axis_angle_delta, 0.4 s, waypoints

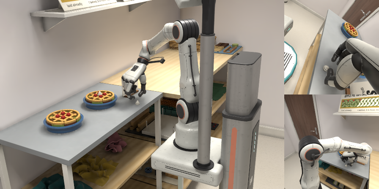R 436 -125 897, 0 0 -100, 27 96 0, 15, tips 24 41 155, 25 92 157, 9 62 105, -14 57 94, -30 55 84. Base. Camera -468 1327 1564, 48 -80 -35, -86 -50 -4

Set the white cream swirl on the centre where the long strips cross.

position: -0.3 -0.2 -2.8; rotation: -0.35 -0.91 0.24 0.1; gripper: 1.4; thumb: 0.0 0.0 0.0; index: 0.0 0.0 0.0; middle: 0.0 0.0 0.0; ring: 0.0 0.0 0.0; little: 0.0 0.0 0.0
base: 0.0 0.0 0.0
